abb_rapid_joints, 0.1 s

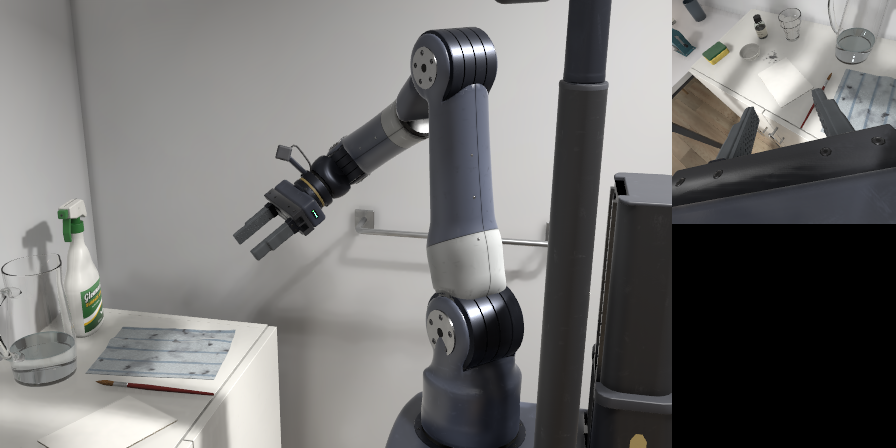R joints 46 15 104 62 72 61, 441 -127 1070, 64 55 -53, 68 -73 7, 63. Torso joints 468. Camera -31 1138 1554, 24 -92 -32, -97 -25 -1
MoveAbsJ [46.4,15.4,104.3,62.4,72.4,60.6], vmax, fine, tool0;
g_MoveTo 62.6;
Set_torso [467.9];

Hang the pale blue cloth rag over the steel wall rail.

MoveAbsJ [43.2,17.3,105.9,62.9,61.9,65.1], vmax, fine, tool0;
g_MoveTo 55.6;
